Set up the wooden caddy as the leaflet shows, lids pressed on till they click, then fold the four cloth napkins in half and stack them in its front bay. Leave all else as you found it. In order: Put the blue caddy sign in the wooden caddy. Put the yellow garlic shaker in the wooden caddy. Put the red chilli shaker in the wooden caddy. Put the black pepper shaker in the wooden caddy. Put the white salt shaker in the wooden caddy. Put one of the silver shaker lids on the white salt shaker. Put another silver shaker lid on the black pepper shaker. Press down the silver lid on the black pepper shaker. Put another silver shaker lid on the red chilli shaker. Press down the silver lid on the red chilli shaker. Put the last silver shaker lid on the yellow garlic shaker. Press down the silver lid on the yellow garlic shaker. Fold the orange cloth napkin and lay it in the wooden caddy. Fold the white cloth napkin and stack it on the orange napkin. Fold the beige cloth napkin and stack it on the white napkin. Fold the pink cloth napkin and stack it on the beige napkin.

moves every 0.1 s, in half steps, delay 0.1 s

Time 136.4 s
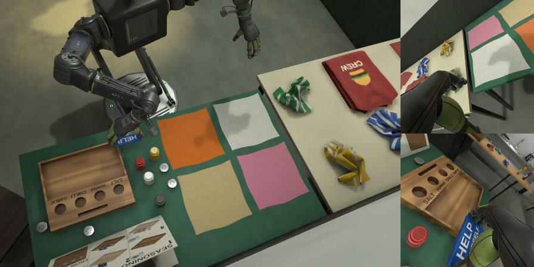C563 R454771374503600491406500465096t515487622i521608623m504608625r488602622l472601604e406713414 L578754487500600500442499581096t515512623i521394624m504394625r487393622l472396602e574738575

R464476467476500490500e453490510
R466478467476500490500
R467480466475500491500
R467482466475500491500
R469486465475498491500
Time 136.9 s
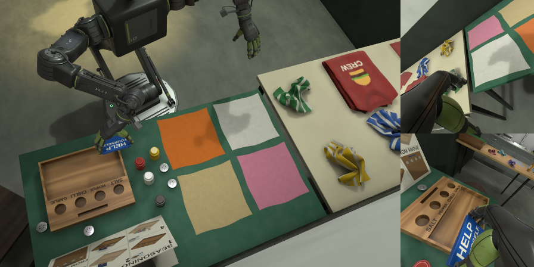C563 R445765364512594469406500465096t515487623i521608623m504608625r488602622l472601604e394712416 L578754487500600500442499581096t515512623i521394624m504394625r487393622l472396602e575738575

R472488465475498491500
R472490465476500490500
R472494465476500490500e462532498
R474496466475500491500e461542496
R473500464475500491500e468536500
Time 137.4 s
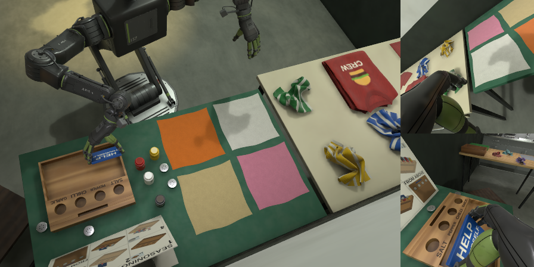C563 R438763353521583448407500464096t515487623i521608623m504608625r488602622l472601604e383719417 L578754487500600500442499581096t515512623i521394624m504394625r487393622l472396602e575738575

R475502463476500490500e471530502
R480502463476500490500e475534500
R480502461475500491500e475538500
R480504459475500491500e479538500
R481504458475500491500e482534501
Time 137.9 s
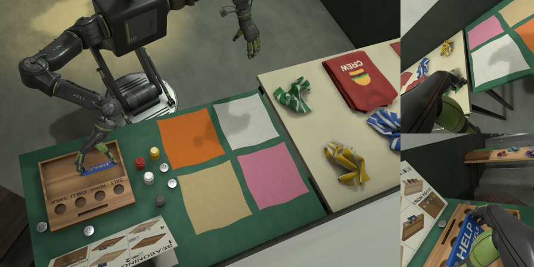C563 R433764342526568432407500464096t515487623i521608623m504608625r488602622l472601604e376728417 L578754487500600500442499581096t515512623i521394624m504394625r487393622l472396602e575738575

R486506458475500491500
R487508455475500491500
R488510454475500491500e496530497
R488512454476500490500e498538496
R490512453476500490500e505544493
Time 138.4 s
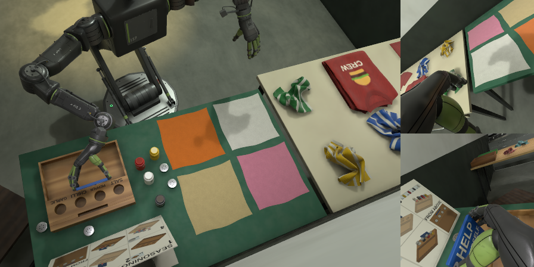C563 R430766328531548418407500464096t515487623i521608623m504608625r488602622l472601604e376736416 L578754487500600501442499581096t515512623i521394624m504394625r487393622l472396602e575738575

R493512454475500491500e507554492
R496516456476498490500e509568495 Le500500500
R496516463480498493500e511570496
R495512471484500495500e510564501
R497506481489500497500e508546502
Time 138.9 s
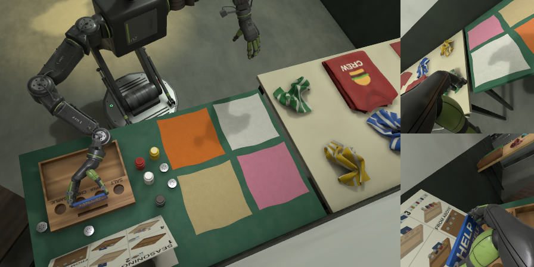C563 R428769315535526410407500464096t515487623i521608623m504608625r488602622l472601604e378753415 L578754487500600501442499581096t515512623i521394624m504394625r487393622l472396602e575738575

hold
R499496503499500498500t500513503i499490503r500499500
hold
hold
hold
